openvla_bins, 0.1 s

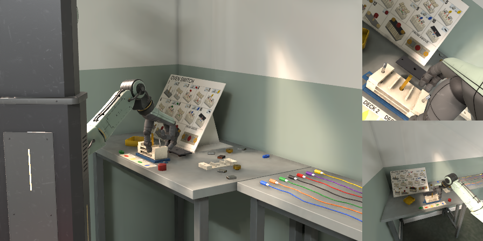R -81 94 2116, -1 97 25, 81 -14 57, 67, tips 19 13 149, 31 100 150, 8 99 150, -14 48 78. Base. Camera 545, 0 -98 -19

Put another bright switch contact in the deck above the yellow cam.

128 124 127 128 128 128 147 128 128 128 128 128 128 128 128 128 128 128 128 128 128 128
